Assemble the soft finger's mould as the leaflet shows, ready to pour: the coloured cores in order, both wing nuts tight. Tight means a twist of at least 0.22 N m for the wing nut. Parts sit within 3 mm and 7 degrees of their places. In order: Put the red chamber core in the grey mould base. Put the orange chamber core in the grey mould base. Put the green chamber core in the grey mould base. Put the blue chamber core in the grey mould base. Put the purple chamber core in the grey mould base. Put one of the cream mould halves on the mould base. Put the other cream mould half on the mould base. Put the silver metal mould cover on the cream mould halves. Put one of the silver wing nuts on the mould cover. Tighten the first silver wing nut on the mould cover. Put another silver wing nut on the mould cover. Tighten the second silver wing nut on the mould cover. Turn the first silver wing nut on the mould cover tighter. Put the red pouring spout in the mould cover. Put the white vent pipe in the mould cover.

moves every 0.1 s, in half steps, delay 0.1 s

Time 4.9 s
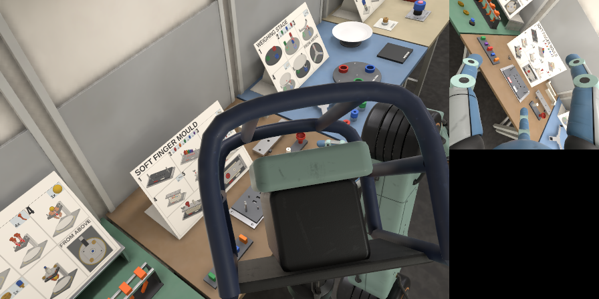C547 R549704411411541518510479597142t500418647i571541647m429541647e558618357

hold
E510499
E536497
E568495
E594493
E602493
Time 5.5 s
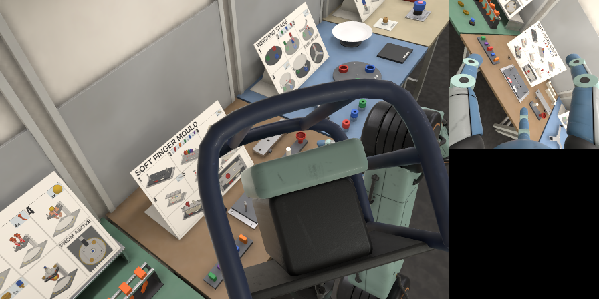C547 R549704411411541518510479597142t500418647i571541647m429541647e558618357

E589494
E558496
hold
hold
hold
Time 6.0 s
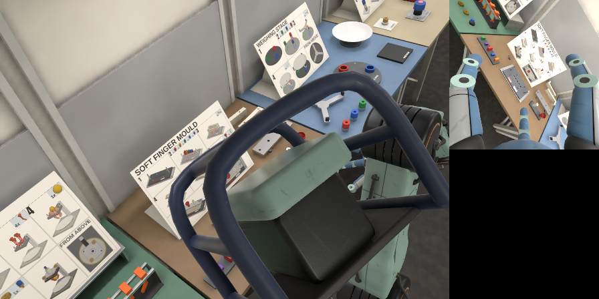C547 R549704411411541518510479597142t500418647i571541647m429541647e558618357

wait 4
B500499500
B501496501
B503493502
B504490503
B505487503
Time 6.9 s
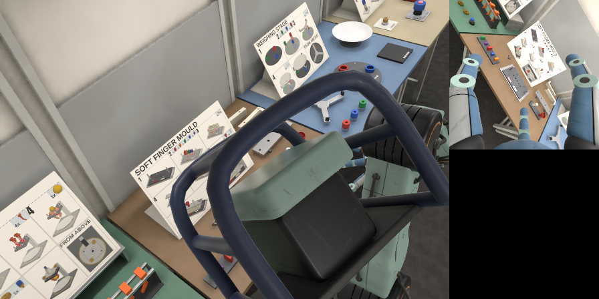C547 R549704412410541518510479597142t500418647i571541647m429541647e559618359

B506484504
B506482505
B507479505
B509477506
B510475507
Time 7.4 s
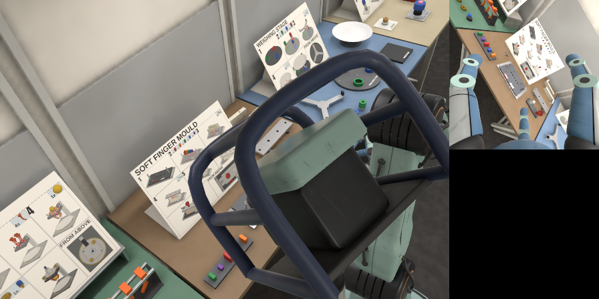C547 R553704421410541516508479597142t500418647i571541647m429541647e563618367

B510472507
B510470507
B511469508
B512467509
B513465509
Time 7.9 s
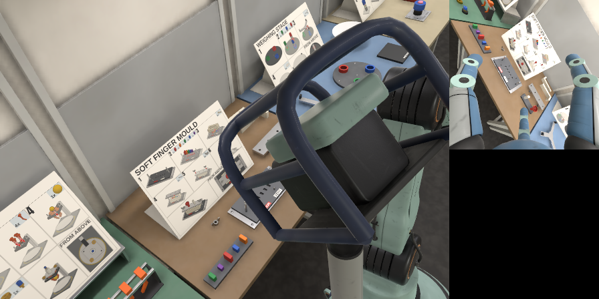C547 R559704435410541514505479598142t500418647i571541647m429541647e571618382

B514464509
B514463510
B514462510
B514462510
B514461510
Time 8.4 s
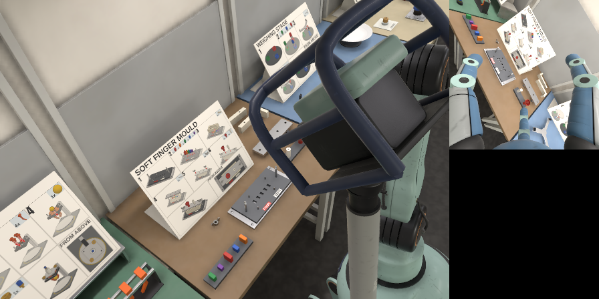C547 R566704454409541511502479598142t500418647i571541647m429541647e580618401

B514461510
B515461510
B515461510
B514462510
B513463510
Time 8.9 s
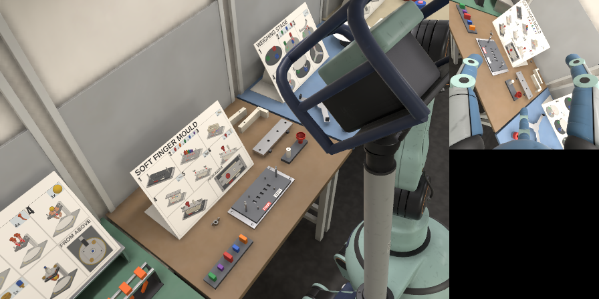C547 R573704475409541507498479598142t500418647i571541647m429541647e589618422

B513464510
B513465509
B513466509
B512467508
B511469508
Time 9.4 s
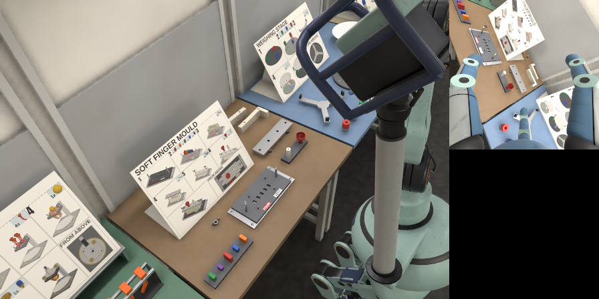C547 R579704494409541504494479598142t500418647i571541647m429541647e596618442

B511471507
B510474507
B509476506
B508478506
B507481505
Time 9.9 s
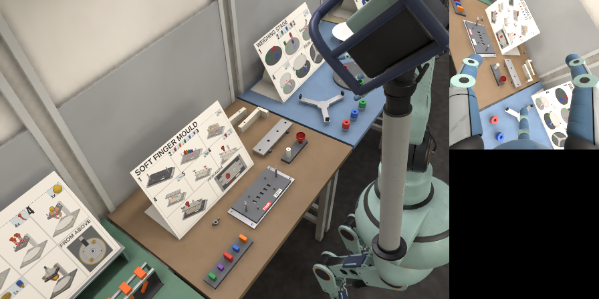C547 R582704509409541501492479597142t500418647i571541647m429541647e602618457

B506483505
B505486504
B504489503
B503492502
B502495501
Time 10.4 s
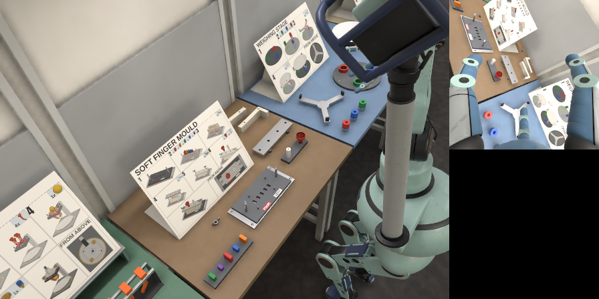C547 R584704517409541500490479597142t500418647i571541647m429541647e604618466

B501497500
hold
hold
hold
hold
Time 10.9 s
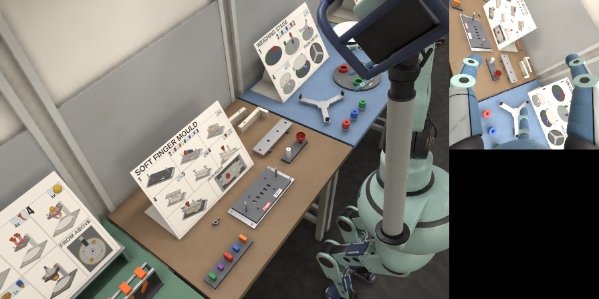C547 R585704519409541500490479597142t500418647i571541647m429541647e605618468

hold
R488506489509488492500t500509500i492495500m508495500
R477512475517474483500t500512500i490494500m510494500
R466514466523466475500t500511500i490495500m510495500
R462514461526462472500t500508499i491495499m509495499
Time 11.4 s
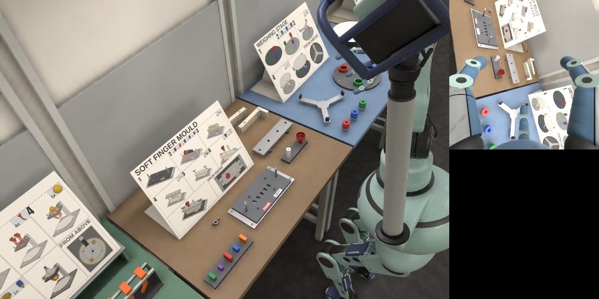C547 R582706515413549492476472593128t500428647i562536647m438536647e603618465

R461516460528460474500t500506500i491495500m509495500
R462516461528460474500t500505500i491494500m509494500
R462516461528460474500t500506500i490494500m510494500
R461516460526458475500t500507500i490494500m510494500
R463516463526456481500t500508500i490495500m510495500
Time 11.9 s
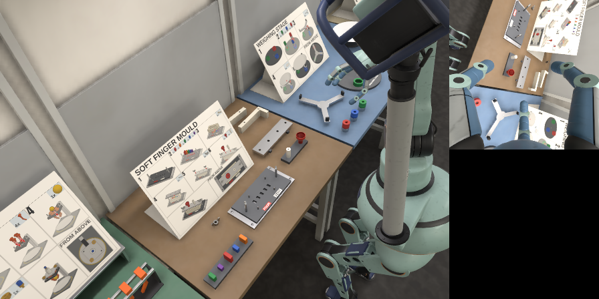C547 R571711504434572479436461566101t500438647i549528647m451528647e595616450

R466516466527452488500t500508500i490494500m510494500
R466516466526450491500t500508500i490494500m510494500
R465516464525450489500t500508500i490494500m510494500
R465516462524450491500t500509500i489494500m511494500
R465516462524452491500t500511500i491495500m509495500
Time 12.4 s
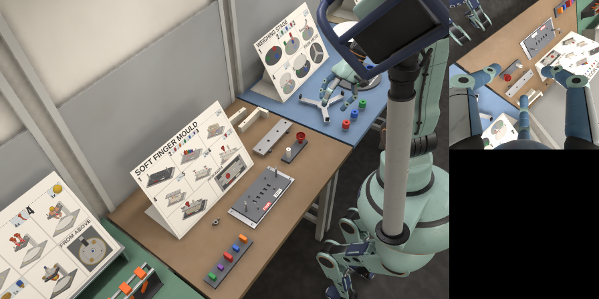C547 R562716494456585472411460519070t500450647i534520647m466520647e597615439

R466514463525452492500t500512500i495497500m505497500
R466514463525450495500t500512500i497498500m503498500
R468516465521450498500t500503500i495497499m505497499
R468516465521450500500t500510497i484491494m516491494
R468516465520450502500t500504499i496498499m504498499
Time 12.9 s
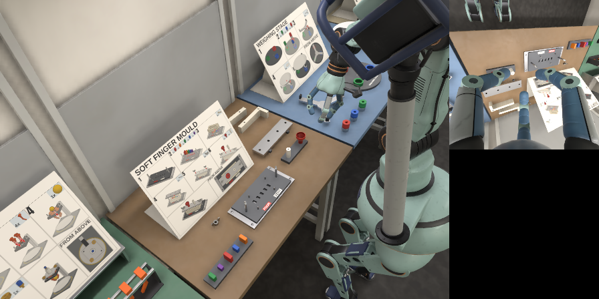C547 R553721483473593476412466467047t500464647i525514646m475514646e604614434

R468516462520448502500t500512497i490495496m510495496
R468516465518448503500t500500502i509505503m491505503
R468516465519448505500
R468518462519448505500t500496502i509505503m491505503
R468516462519450505500
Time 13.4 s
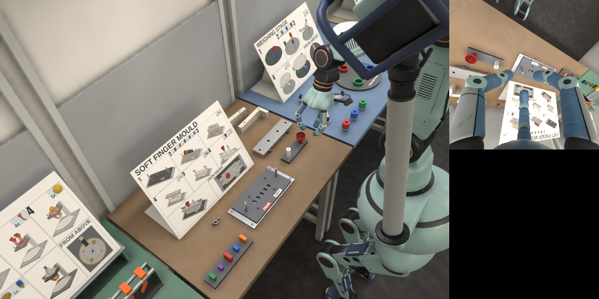C547 R544726474482597483441475423041t500470647i524514646m476514646e609614437

R465518462518448506500
R464518460518448509500
R465518459518448509500
R467518460516448510500
R467520460516448510500
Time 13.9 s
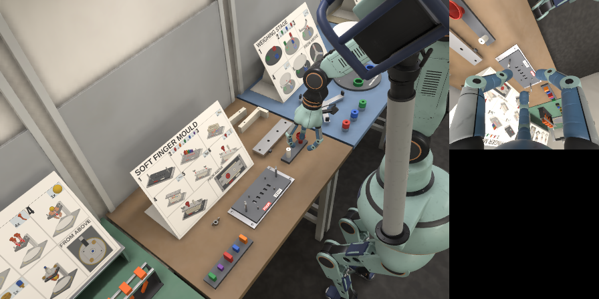C547 R535731463482598492487489401045t500469647i526515647m474515647e609614443

R465520459516448510500
R464518457516448510500
R462520458515448511500
R461522457513448512500
R461522454513448512500
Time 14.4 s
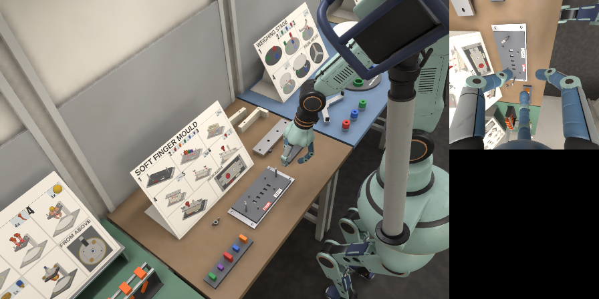C547 R524737451476597496537506407045t500469647i526515647m474515647e603615448

R460522453514448514500
R459522454513448515500
R457524452513448515500
R457524452511450517500
R455524449510448518500
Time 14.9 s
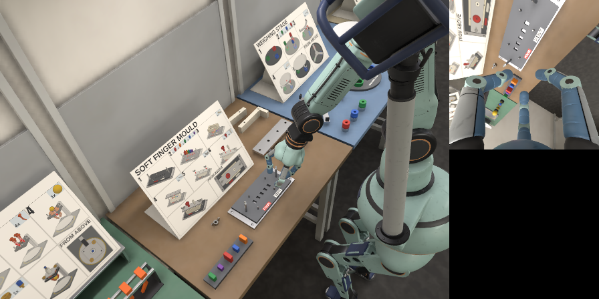C547 R513743438466594495575524439045t500469647i526515647m474515647e590616450

R452526446510448518500
R451528447508450519500
R451528447510448521500
R449528446508448522500
R447530443504450523500
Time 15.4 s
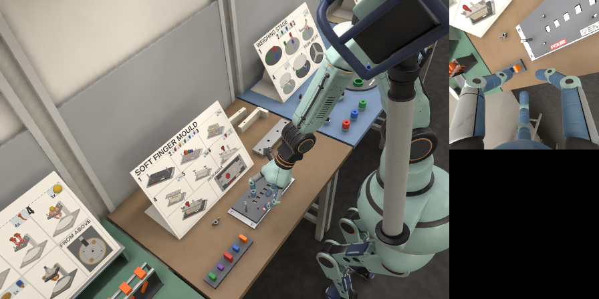C547 R499750423455588484589542484045t500469647i526515647m474515647e574621447

R445532441502450524500
R445532441502450527500
R444530443500450528500
R442530444500452528500
R440532444499456527500
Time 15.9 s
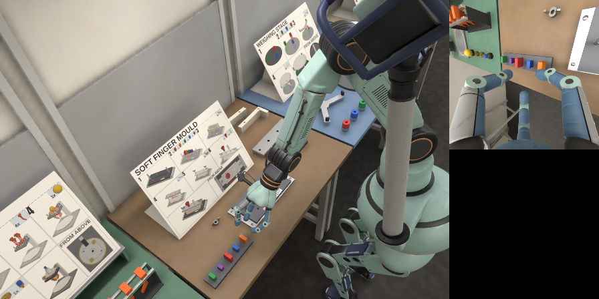C547 R484758405449577462574562526045t500469647i526515647m474515647e555630443

R441532445496462527500
R449532452497466524500
R458530462497470521500
R471526475497476518500
R481520487497482515500
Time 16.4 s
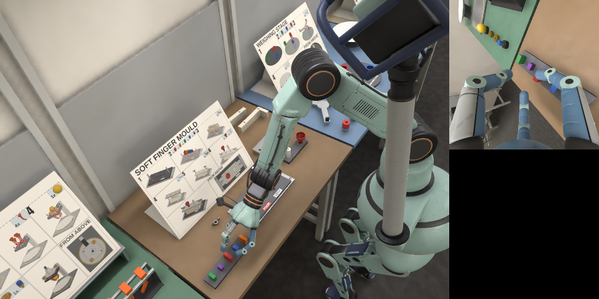C547 R471767391450565443547576546045t500469647i526515647m474515647e538645439

R490512498498488510500
R496506501
hold
hold
hold
R493514504500498500500
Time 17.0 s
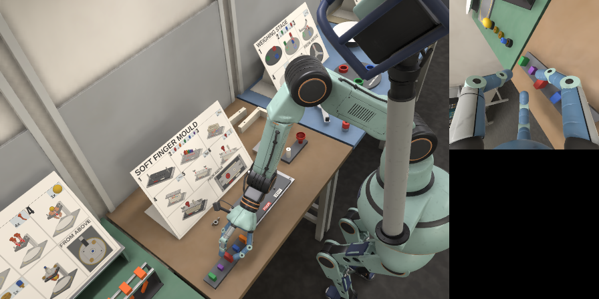C547 R469769389451562439539579548045t500469647i526515647m474515647e534650440

R488530507
R491534505
R497530503
R500518500
hold
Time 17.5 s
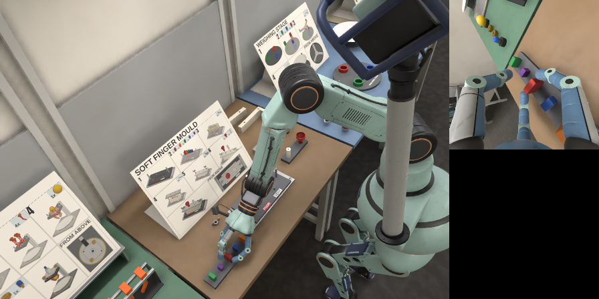C547 R468776390451562438538579548045t500469647i526515647m474515647e529656440

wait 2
Rt500506500i495497500m505497500
hold
Rt500503500i498499500m502499500
Rt500503499i496497499m505497499
Rt500501500i498499500m502499500
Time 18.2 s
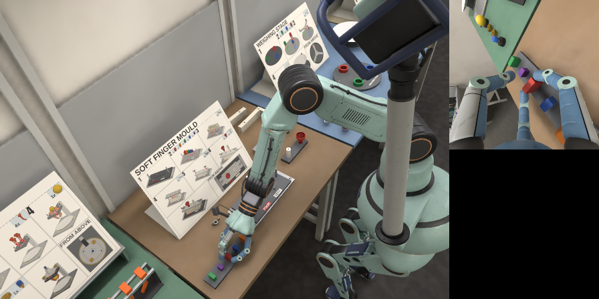C547 R468776390451562438538579549036t500475647i523513647m477513647e529656440

hold
hold
Rm502500499
R500494500i498500499
R500484500m503500499
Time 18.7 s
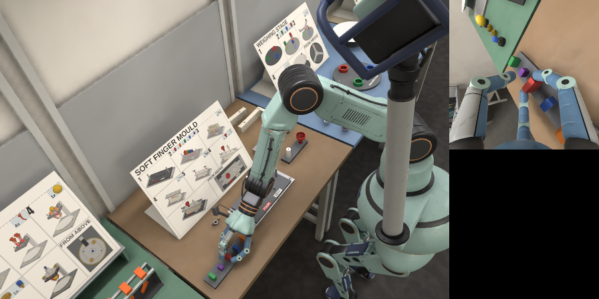C547 R468776390451562438538579548035t500476647i522512647m477512647e529656440

R501468502
R501448502
R505432509i497500499
R512422527
R523430549i497499499m503499499
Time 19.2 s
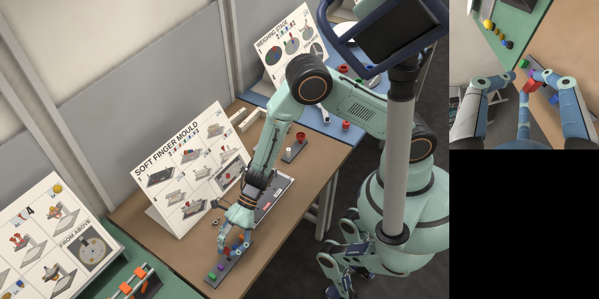C547 R468765391451562438538579549035t500475647i522513647m478513647e535648441

R532456572
R535480585i497499499
R539492593
R540498591i496499499m504499499
R542502593500502500500
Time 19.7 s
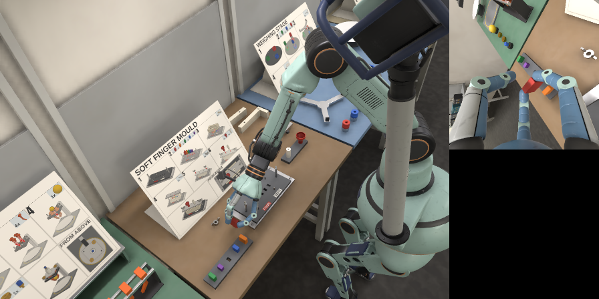C547 R477754411451562438538579548034t500475647i522512647m478513647e547637452

R542504593
R539502593
R537512587
R532532575
R521550553i496500499
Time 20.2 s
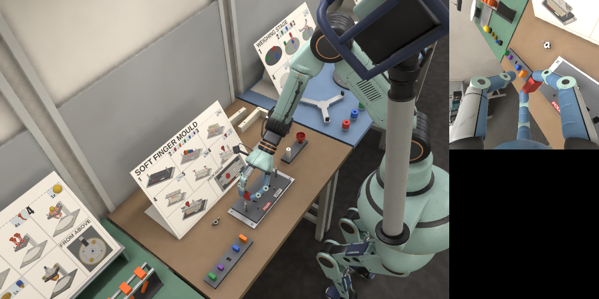C547 R488755436450561439538579548034t500475647i522512647m478512647e552636465

R510560528
R504554507m504499499
R501542502i495500499
R500528500
R500514500i495499499
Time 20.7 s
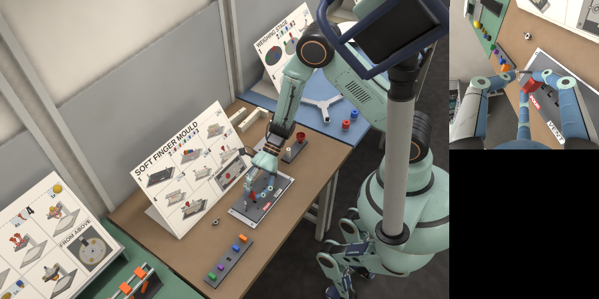C547 R491768444451561438538579548034t500475647i522513647m478512647e545646473

R500504500m505499499
hold
hold
hold
R506502498501496502500
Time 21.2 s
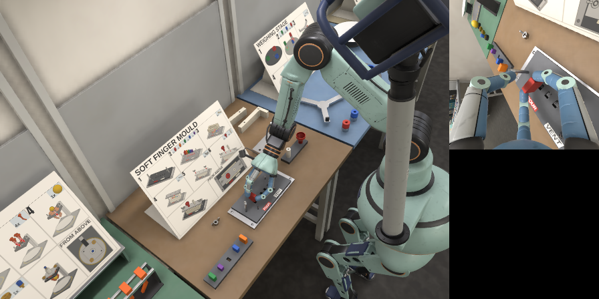C547 R491770444450562439539579548034t500475647i522513647m478512647e544648474

R512504498503492503500
R508506501503494503500
R503506500m506499498
R500506500
R499508498
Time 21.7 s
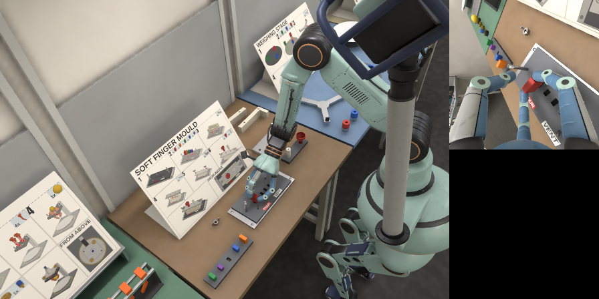C547 R493771443452562438535579551034t500475647i522513647m478512647e544648475

R500508500
R500508500
hold
hold
hold
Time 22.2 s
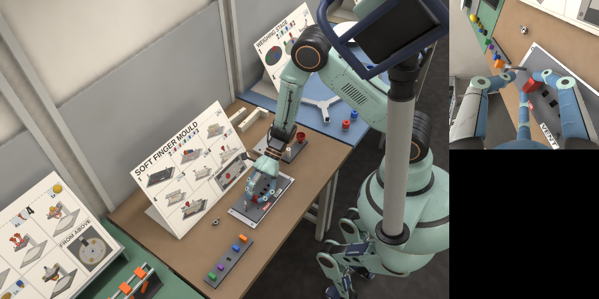C547 R492773443452562438535579551034t500475647i522512647m478512647e543650475

R500502500m506500498
R500504500t500494500i499502498m501503498
R500504500i500502498m500503498
Ri501503499m499503499
Ri501502499m499502499
Ri501501500m498501500
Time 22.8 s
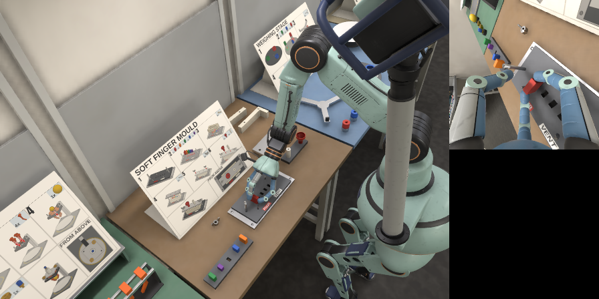C547 R492774443452562438535579551040t500470647i523514646m477515645e542650475

Ri502500500
Ri502500501m498500501
Ri502500501m498499501
hold
R500496500t500501499
R500478497t500504499i497498499m503498499
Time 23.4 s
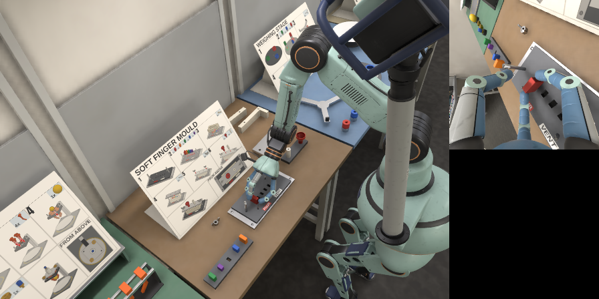C547 R492774443452562438535579551044t500470647i526515646m474515646e542650475

R498456491t500501500i501500500m499500500
R492438475502500499500t500502499i497498499m502499499
R485434455503500497500t500499501i501500501m500500501
R476452431505502493500m500500501
R470474415506502492500t500499501
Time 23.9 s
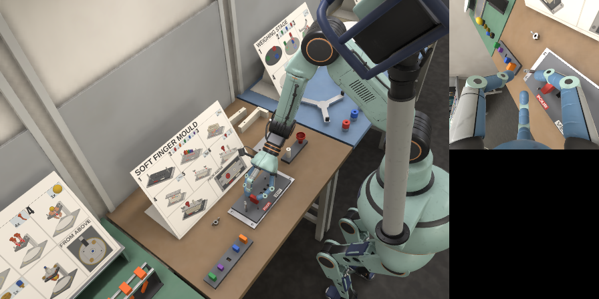C547 R491762438452563439536578552040t500472646i524514646m475514646e549640468

R468490406506502492500
R470500408506502492500
R472514417505502493500
R476528428505502493500
R483542449
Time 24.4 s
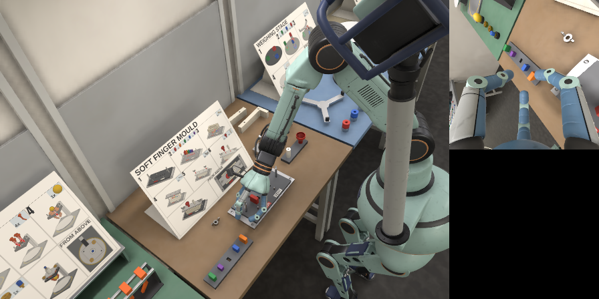C547 R483760414456570444543571555042t500471647i525515647m475514647e547637452

R490548469502500499500
R494542487
R497532497
R500518500
R500508500
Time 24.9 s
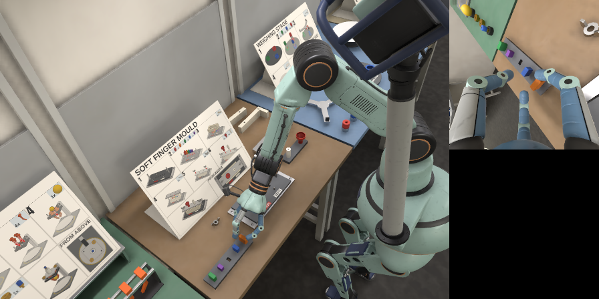C547 R480771406458572445545569557042t500471647i525515647m475514647e538645448

hold
hold
hold
R503512500
R506524500500502500500
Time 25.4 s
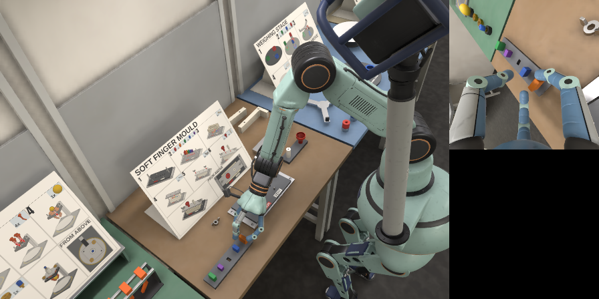C547 R480772406457572445545569556042t500471647i525515647m475514647e538646447

R504526499
R502520499
R500512500
hold
hold
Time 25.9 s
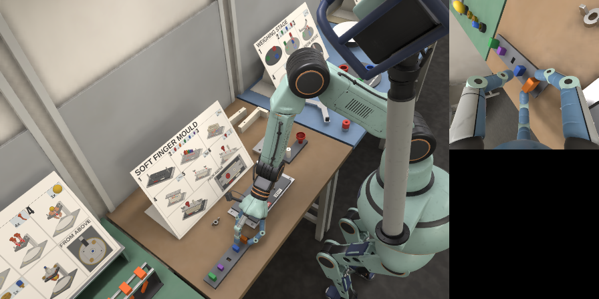C547 R481777406457572445545569556042t500471647i525515647m475514647e534649447

hold
Rt500506500i495497500m504498500
hold
Ri495497500m505497500
Rt500503499i496498499m504498499
Rt500501500i499499500m502499500
Ri499500500
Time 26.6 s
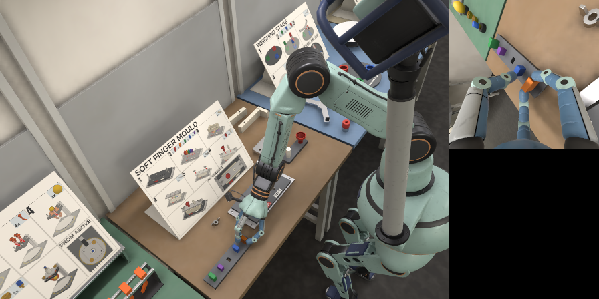C547 R481777406457572446545569556031t500477646i521512647m479512647e534649447

Rm502499500
Ri498500499
R500494500
R500484500i497499499m502499499
R500468500
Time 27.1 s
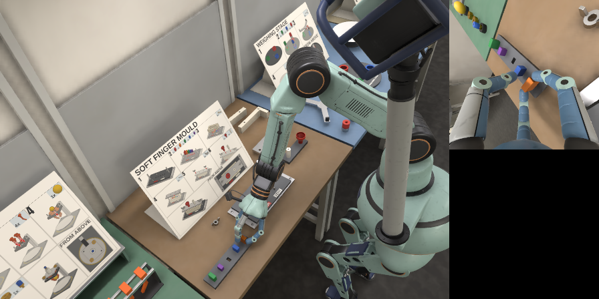C547 R481776406457572446545569556031t500478647i521512647m479511647e535649447

R502448499m503500499
R501428502m503500499
R502410506i497500499
R508408522
R517422545
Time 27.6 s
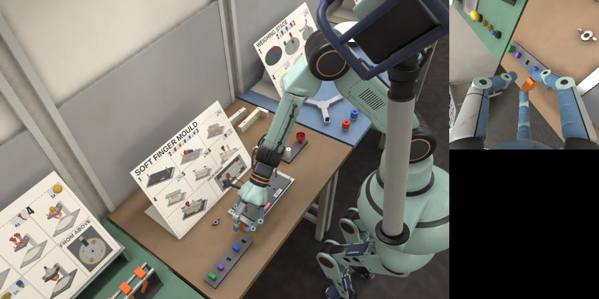C547 R481758407457572446545570556031t500478647i521511647m479511647e546637448

R525446570m503500499
R532472588i496500499
R534492597m504500499
R534500597i496499499
R534508597
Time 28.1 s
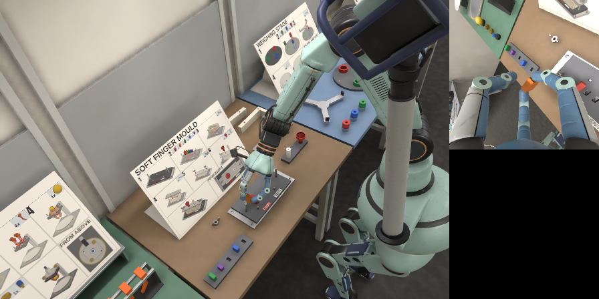C547 R489748429457572446545570556031t500478647i520512647m480512647e561628456

R535518594
R528542576m504499499
R515570545
R505582519
R502578506
